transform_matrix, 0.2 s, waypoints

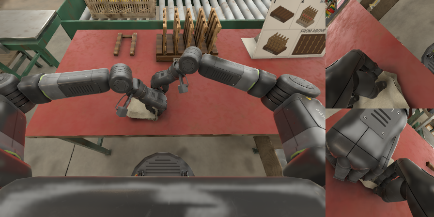R 436 14 819, 0 0 -100, 10 100 0, 0, tips 16 41 124, 22 55 126, 4 53 126, -13 47 122, -28 49 110. L 339 24 817, 1 -1 -100, 10 100 -1, 1, tips 14 -34 124, 21 -51 126, 3 -49 126, -12 -47 122, -28 -49 109. Base. Head 0 57. Camera 103 0 1310, 46 0 -89, 0 -100 0
right matrix: -0.995 0.098 0.002 0.436 0.098 0.995 0.003 0.014 -0.001 0.003 -1.000 0.819; gripper: 0.000; thumb: 0.016 0.041 0.124; index: 0.022 0.055 0.126; middle: 0.004 0.053 0.126; ring: -0.013 0.047 0.122; little: -0.028 0.049 0.110
left matrix: -0.995 0.098 0.006 0.339 0.098 0.995 -0.009 0.024 -0.007 -0.008 -1.000 0.817; gripper: 0.001; thumb: 0.014 -0.034 0.124; index: 0.021 -0.051 0.126; middle: 0.003 -0.049 0.126; ring: -0.012 -0.047 0.122; little: -0.028 -0.049 0.109
base: 0.000 0.000 0.000
head: 0.001 1.002

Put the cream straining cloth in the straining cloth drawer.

right matrix: -0.995 0.098 0.000 0.436 0.098 0.995 -0.001 0.013 0.000 -0.001 -1.000 0.816; thumb: 0.022 0.085 0.097; index: 0.018 0.028 0.112; middle: 0.005 0.040 0.119
left matrix: -0.995 0.097 0.003 0.338 0.097 0.995 -0.007 0.025 -0.004 -0.007 -1.000 0.814; gripper: 0.000; thumb: 0.021 -0.078 0.099; index: 0.018 -0.023 0.111; middle: 0.006 -0.034 0.118; little: -0.027 -0.049 0.109
head: 0.004 1.001
